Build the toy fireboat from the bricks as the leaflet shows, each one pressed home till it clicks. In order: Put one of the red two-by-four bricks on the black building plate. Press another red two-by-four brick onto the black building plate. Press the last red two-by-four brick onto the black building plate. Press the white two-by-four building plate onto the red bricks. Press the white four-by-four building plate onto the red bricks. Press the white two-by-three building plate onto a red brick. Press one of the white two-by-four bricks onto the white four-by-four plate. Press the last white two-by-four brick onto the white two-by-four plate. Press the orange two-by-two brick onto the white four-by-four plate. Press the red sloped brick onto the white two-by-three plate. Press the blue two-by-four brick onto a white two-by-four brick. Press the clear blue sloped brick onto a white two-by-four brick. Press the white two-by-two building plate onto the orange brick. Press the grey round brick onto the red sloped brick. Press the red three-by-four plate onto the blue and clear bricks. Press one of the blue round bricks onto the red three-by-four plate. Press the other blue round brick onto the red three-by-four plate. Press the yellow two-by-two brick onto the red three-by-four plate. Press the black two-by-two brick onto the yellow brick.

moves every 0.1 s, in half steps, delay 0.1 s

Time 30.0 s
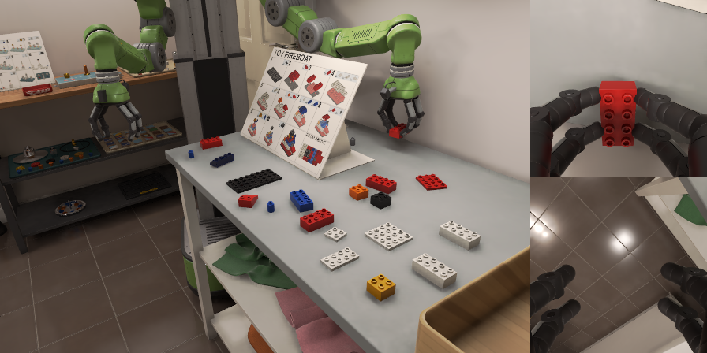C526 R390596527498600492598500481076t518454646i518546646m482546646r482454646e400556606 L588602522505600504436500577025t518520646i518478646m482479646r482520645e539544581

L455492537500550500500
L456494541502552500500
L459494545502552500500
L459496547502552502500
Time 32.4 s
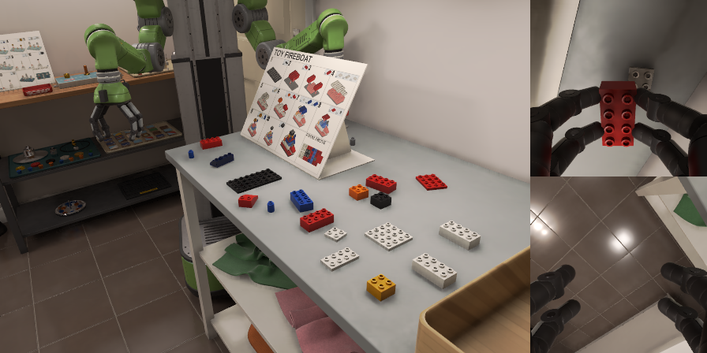C526 R391596525498600491599501485076t518454646i518546646m482546646r482454646e398556605 L552600570505600496563500578025t518519646i518478646m482479646r482520645e503564628

B490451559
B490449561
B491453557
B492462547
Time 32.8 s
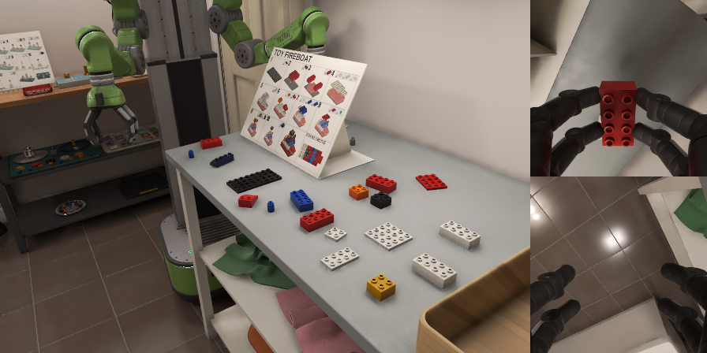C526 R390596517500600491600500503076t518454646i518546646m482546646r482454646e385556597 L540599590506600497548500588025t518519646i518478646m482479646r482520645e485564638

B494475532
B497489515
B495491513
B487481526
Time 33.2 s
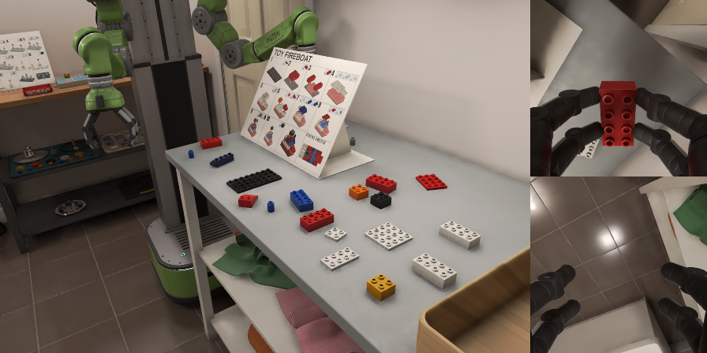C526 R392596513501600492599500511076t518454646i518546646m482546646r482454646e379556591 L535599598507600497541500591025t518519646i518478646m482479646r482520645e474564642

B481470540
B479467543
B483473534
B491486517
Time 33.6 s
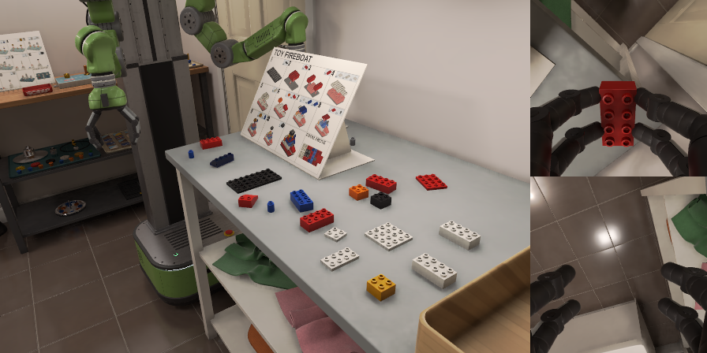C526 R392596514502600491597500522076t518454646i518546646m482546646r482454646e371556590 L525599614507600498530500595025t518519646i518478646m482479646r482520645e461564650

B499491509
B503485514
B506474527
B507462538
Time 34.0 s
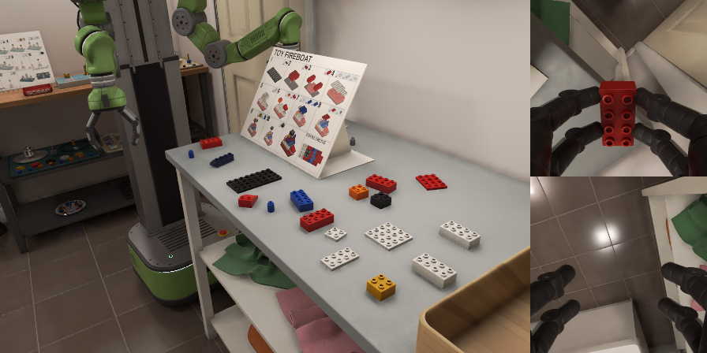C526 R395596511501600491596501527076t518454646i518546646m482546646r482454646e368556586 L523600617506600498525500597025t518519646i518478646m482479646r482520645e454564651

B507451546
B508444552
B510441556
B511440559
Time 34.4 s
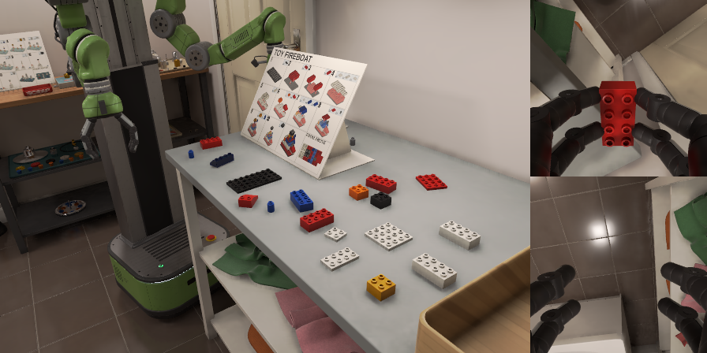C526 R396596495504600492591500541076t518454646i518546646m482546646r482454646e362556568 L507599620507600500511500599025t518519646i518478646m482479646r482520645e438564644

B511441558
B510444554
B509451547
B507460539
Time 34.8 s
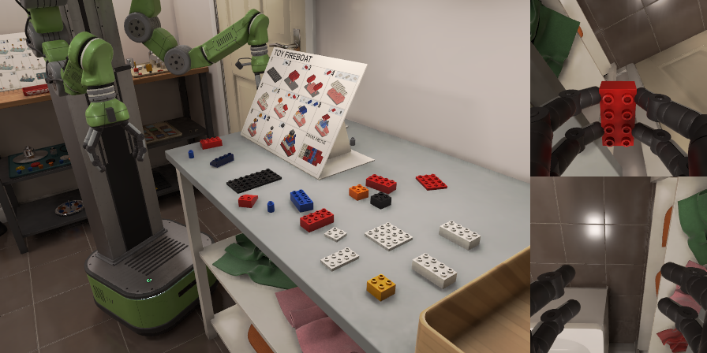C526 R406596479505600493583500556076t518454646i518546646m482546646r482454646e358556544 L494599620507600501494500600025t518519646i518478646m482479646r482520645e420564633

B504470530
B502481519
B501492508
B500496506
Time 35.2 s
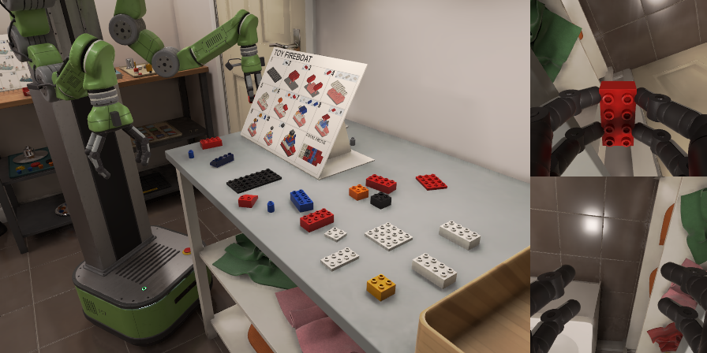C526 R410596472505600493578500562076t518454646i518546646m482546646r482454646e357556532 L487599620507600501486500599025t518519646i518478646m482479646r482520645e411564626

B500491513
B500482524
B500475534
B500468542
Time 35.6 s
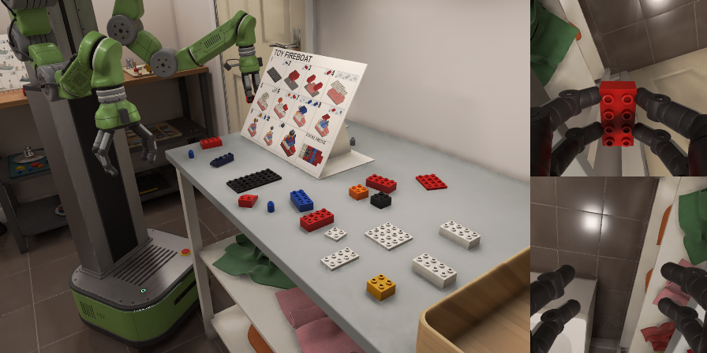C526 R415596472505600493575501566076t518454646i518546646m482546646r482454646e358556528 L483600624506600501481500598025t518519646i518478646m482479646r482520645e408564624

B501462550
B502457558
B502453564
B502449569
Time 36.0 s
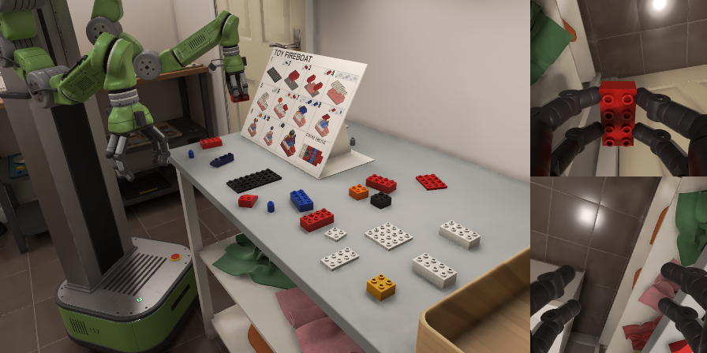C526 R425596467507600494563500578076t518454646i518546646m482546646r482454646e361556515 L468599628506600503465500594025t518519646i518478646m482479646r482520645e395564617

B503447573
B503444576
B503442579
B503442580
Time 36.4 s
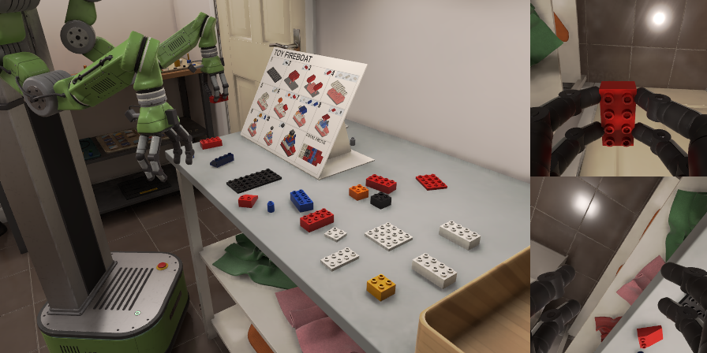C526 R442596464508600496544500590076t518454646i518546646m482546646r482454646e368556496 L447599630506600504445500583025t518519646i518478646m482479646r482520645e379564604

B504442579
B503443577
B503446574
B503449570
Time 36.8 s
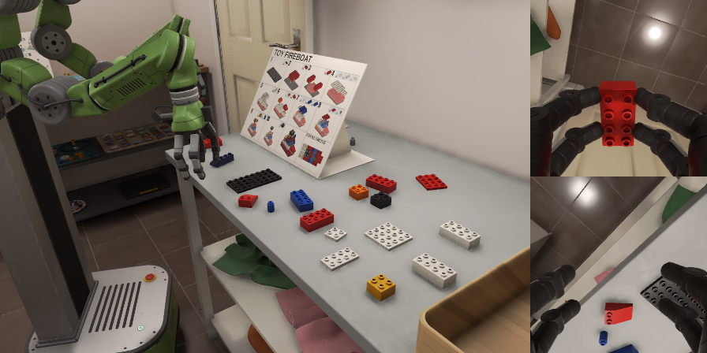C526 R460596465508600498521500598076t518454646i518546646m482546646r482454646e381556478 L425599628504600505426500568025t518519646i518478646m482479646r482520645e365564586

B502452564
B501457559
B501462552
B501468544
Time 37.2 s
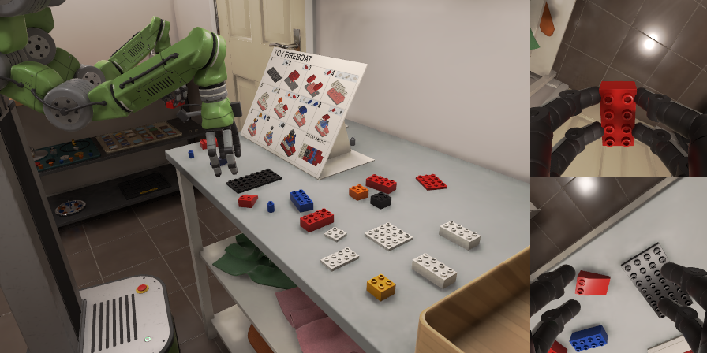C526 R474596469509600500502500600076t518454646i518546646m482546646r482454646e394556467 L409599622503600506415500552025t518519646i518478646m482479646r482520645e358564568

B500474535
B500481526
B500488517
B500495507
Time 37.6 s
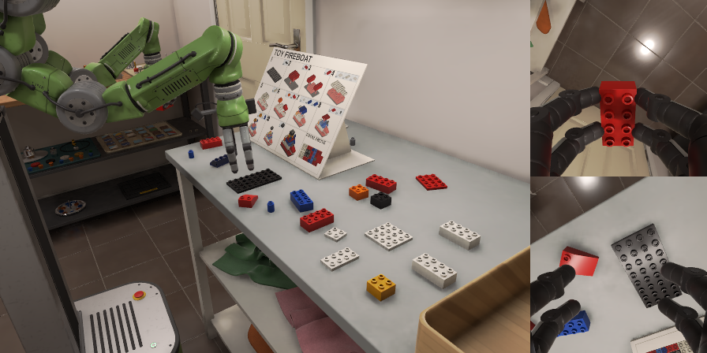C526 R481596472508600501492500600076t518454646i518546646m482546646r482454646e403556461 L401599618503600506410500543025t518519646i518478646m482479646r482520645e355564558

B499495503
B498489505
B497479510
B496470514
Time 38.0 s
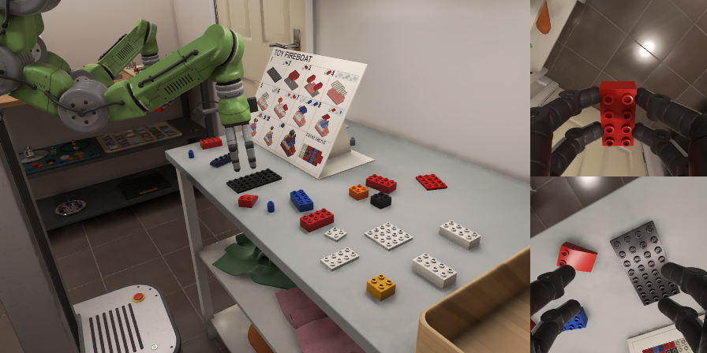C526 R482596472509600500490501600076t518454646i518546646m482546646r482454646e404556459 L399600616503600506409500542025t518519646i518478646m482479646r482520645e355564555

B495462517
B494455520
B493448524
B492443527
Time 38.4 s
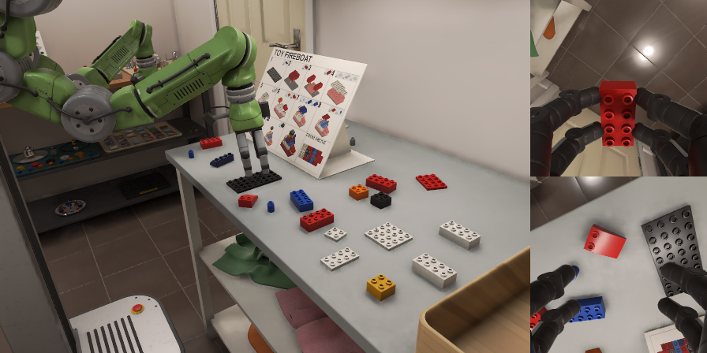C526 R490596461509600501485500599076t518454646i518546646m482546646r482454646e411556446 L399599601502600506407500537025t518519646i518478646m482479646r482520645e357564540

B492440528
B492438529
B492436530
B492437530
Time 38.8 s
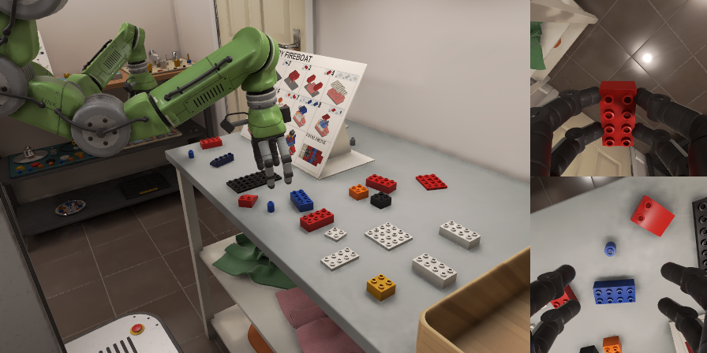C526 R501596448509600502476500597076t518454646i518546646m482546646r482454646e424556427 L398599579502600506404500528025t518519646i518478646m482479646r482520645e362564515

B492438529
B492440528
B493445526
B494451523
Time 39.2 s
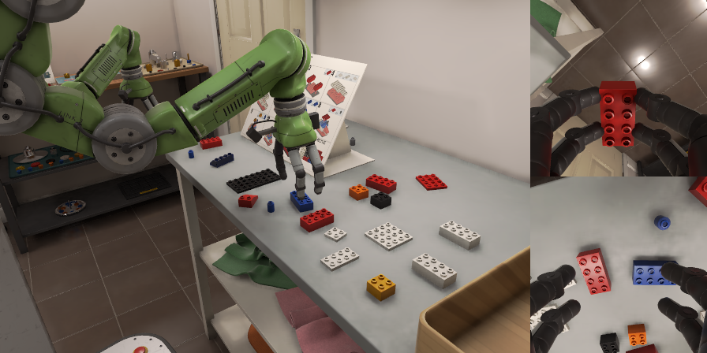C526 R514596436508600503467500595076t518454646i518546646m482546646r482454646e439556407 L400599557501600507402500520025t518519646i518478646m482479646r482520645e369564490

B494457520
B495464517
B496472513
B497481509
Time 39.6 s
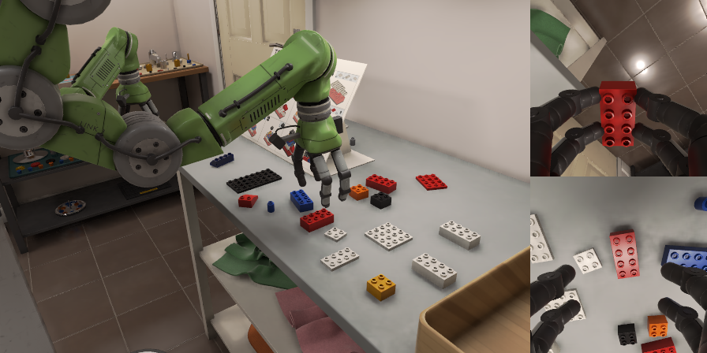C526 R523596428508600503462500592076t518454646i518546646m482546646r482454646e451556395 L402599542500600507401500514025t518519646i518478646m482479646r482520645e376564473

B498490505
hold
hold
hold
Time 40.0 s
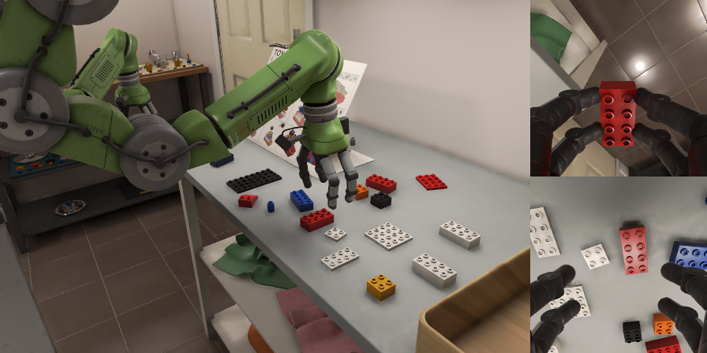C526 R525596427508600503461500592076t518454646i518546646m482546646r482454646e454556391 L402599540501600507401500513025t518519646i518478646m482479646r482520645e378564468

hold
hold
hold
hold
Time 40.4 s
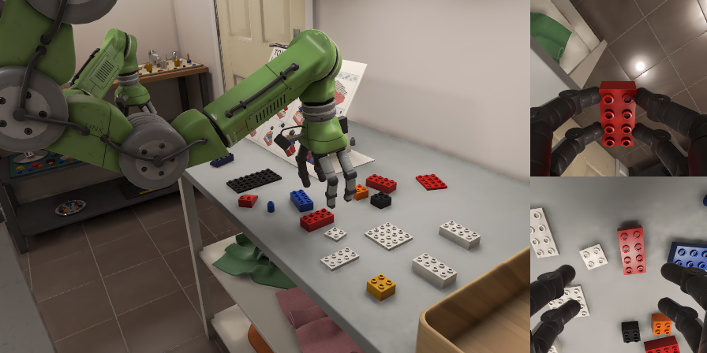C526 R525596427508600503461500592076t518454646i518546646m482546646r482454646e454556391 L402599540501600507401500513025t518519646i518478646m482479646r482520645e378564468

hold
hold
R496500501500490500500 L520500485500508500500
R496504501500480500500 L544498469500514500500
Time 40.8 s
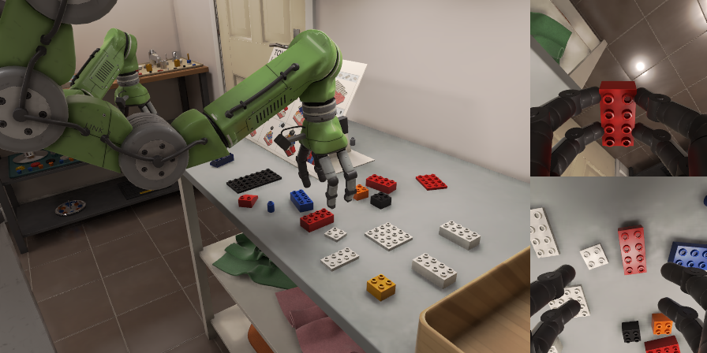C526 R525596427508600503460500592076t518454646i518546646m482546646r482454646e454556391 L403599540501600507401500513025t518519646i518478646m482479646r482520645e378564468

R494506503500472502500 L564498455500520500500
R494508503498466502500 L579502447500526498500
R493508505498464502500 L582504444500528498500
R493508505498464502500 L582502444500528498500
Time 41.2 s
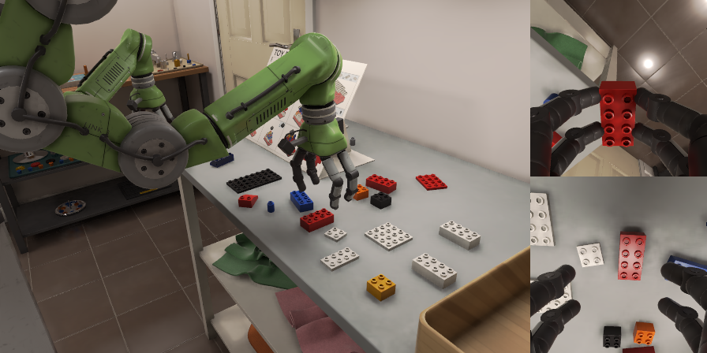C526 R524598428506600504440500580076t518454646i518546646m482546646r482454646e454556391 L418600529502600507405499530025t518519646i518478646m482479646r482520645e378565465

R493508505498462502500 L582504444500528498500
R491508506498462500500 L582504444500528498500
R493508505498464500500 L582504444500528498500
R493508505498464502500 L583506446498528498500
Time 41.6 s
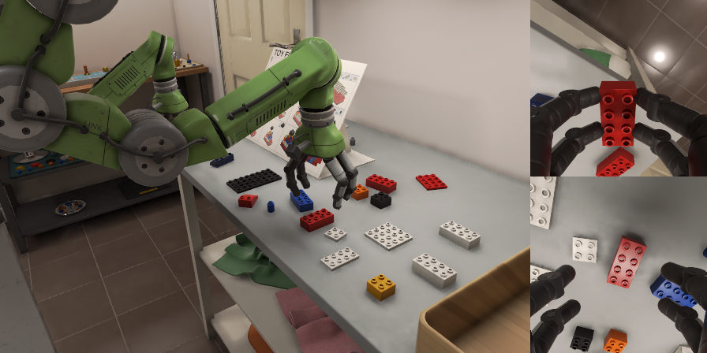C526 R522600429503600504420501560076t518454646i518546646m482546646r482454646e454555391 L436601517503600507413499549025t518519646i518478646m482479646r482520645e381566464

R493506505498464502500 L582508444498528498500
R493508505498464500500 L582508444500528498500
R493508505498464500500 L582508444500530498500
R491508506498464500500 L582510444497528496500
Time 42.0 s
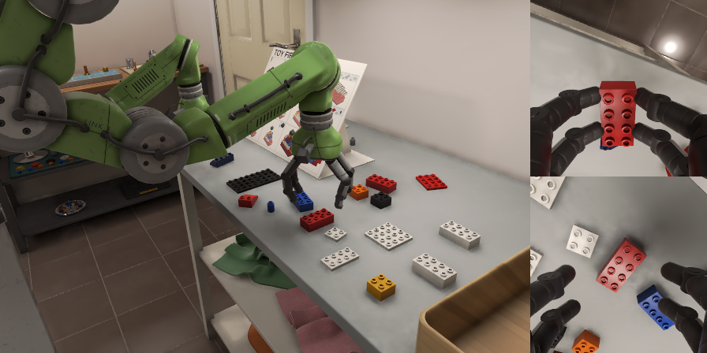C526 R521602431501600503406500535076t518454646i518546646m482546646r482454646e454554392 L454603505504600506425499567025t518519646i518478646m482479646r482520645e388566465

R493508505498462500500 L583510446499528496500t500477489m500533484r500469486
R493508505498462500500 L581510447500528498500
R493506505498466500500 L577510449500526498500
R493506505498470500500 L570510454499524496500
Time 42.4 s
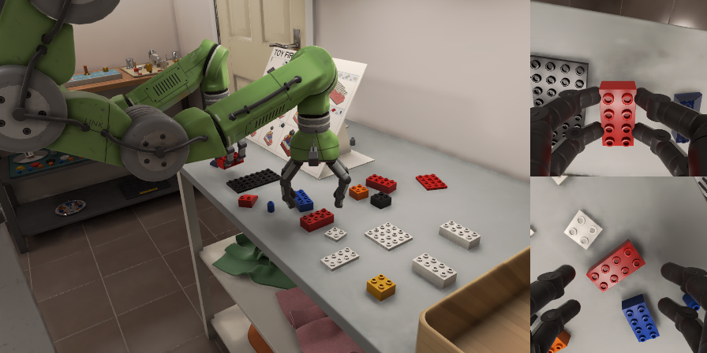C526 R519604432500600501400500507076t518454646i518546646m482546646r482454646e454553392 L472605493505600504441499581025t518519646i518478646m482479646r482520645e399566466

R494504503500476500500 L553508465497518496500
R494502503500484498500 L537504476498514498500
R496500501500492498500 L518502487
hold
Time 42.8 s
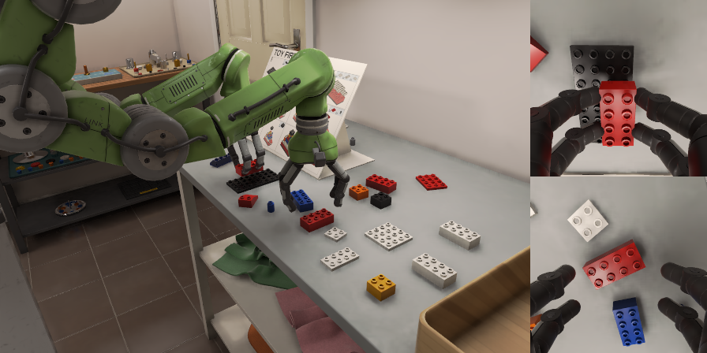C526 R519605433500600500400500491076t518454646i518546646m482546646r482454646e454553392 L483607486506600503452500588025t518519646i518478646m482479646r482520645e407565465

hold
hold
hold
R498500500
L497500505
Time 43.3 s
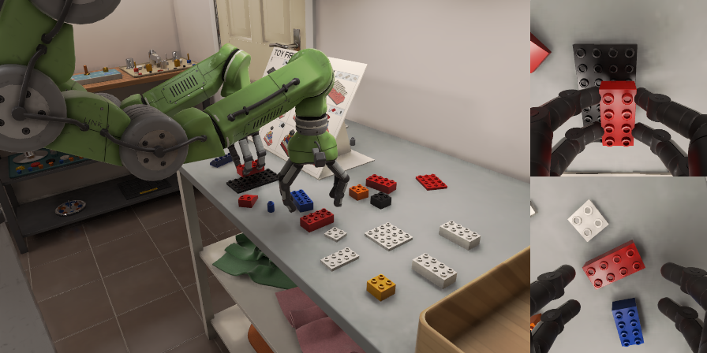C526 R519605433500600500400500491076t518454646i518546646m482546646r482454646e453553392 L484607486506600503452501588025t518519646i518478646m482479646r482520645e407565465

hold
hold
hold
L498502500502500500500
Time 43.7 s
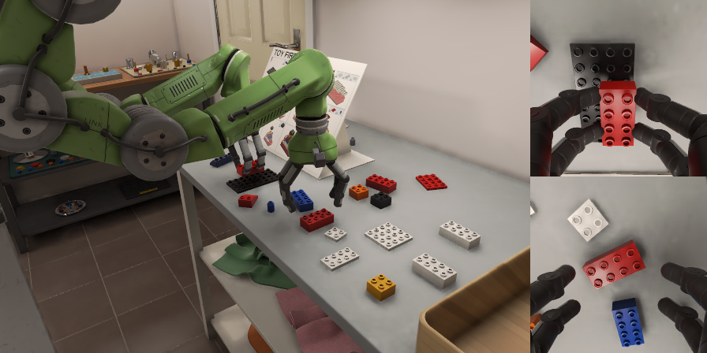C526 R519605433500600500400500491076t518454646i518546646m482546646r482454646e453553392 L483608486507600503452501588025t518519646i518478646m482479646r482520645e407565465

L498508500
L498510498
L498508498
L498506500
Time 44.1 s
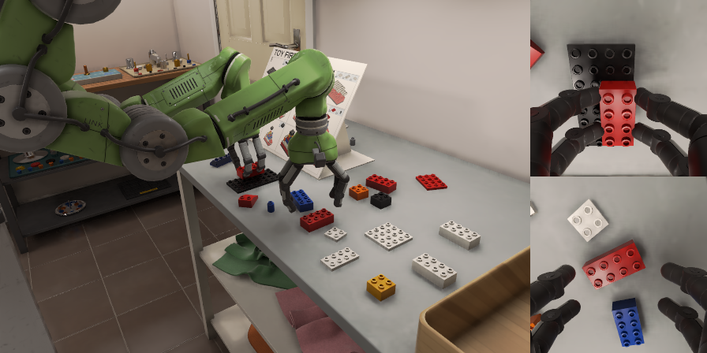C526 R519605433500600500400500491076t518454646i518546646m482546646r482454646e453553392 L483609486506600503452500588025t518519646i518478646m482479646r482520645e407565465

L498504500
hold
L498502498
L498504498
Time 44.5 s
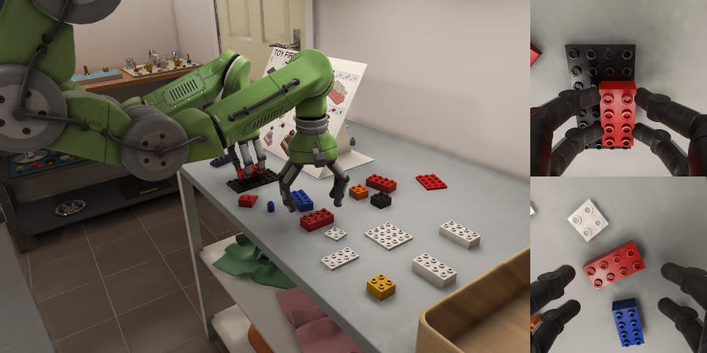C526 R519605433500600500400500491076t518454646i518546646m482546646r482454646e453553392 L483610487507600503452500588025t518519646i518478646m482479646r482520645e407566465

L498504500
hold
hold
R498498500 L496508501
L496514501
